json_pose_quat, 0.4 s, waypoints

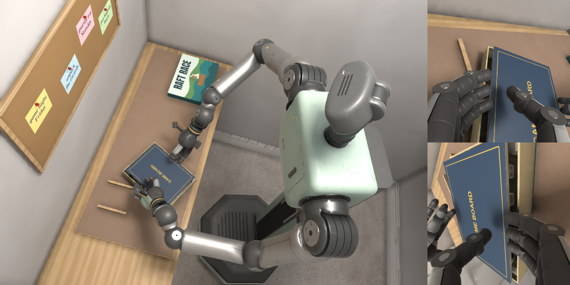R 461 -174 93, 46 49 -74, -47 -57 -67, 18, tips 0 -19 145, 23 17 146, 0 17 146, -23 17 146. L 579 -48 105, 40 -69 -60, -61 -69 39, 20, tips 0 20 145, 23 -18 147, 0 -18 147, -23 -14 146. Base. Camera 487 398 1408, -13 -44 -89, -99 1 14
{"right": {"position": [0.461, -0.174, 0.093], "rotation": [0.332, -0.876, 0.321, -0.139], "gripper": 0.018, "thumb": [0.000, -0.019, 0.145], "index": [0.023, 0.017, 0.146], "middle": [0.000, 0.017, 0.146], "ring": [-0.023, 0.017, 0.146]}, "left": {"position": [0.579, -0.048, 0.105], "rotation": [0.314, 0.861, -0.240, 0.320], "gripper": 0.020, "thumb": [0.000, 0.020, 0.145], "index": [0.023, -0.018, 0.147], "middle": [0.000, -0.018, 0.147], "ring": [-0.023, -0.014, 0.146]}, "base": [0.000, 0.000, 0.000]}

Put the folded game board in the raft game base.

{"right": {"position": [0.467, -0.172, 0.090], "rotation": [0.340, -0.872, 0.322, -0.143], "gripper": 0.004, "thumb": [0.000, -0.020, 0.145], "index": [0.023, 0.015, 0.146], "middle": [0.000, 0.011, 0.145], "ring": [-0.023, 0.008, 0.144]}, "left": {"position": [0.576, -0.055, 0.100], "rotation": [0.322, 0.860, -0.238, 0.317], "gripper": 0.019, "thumb": [0.000, 0.019, 0.145], "ring": [-0.023, 0.007, 0.135]}}
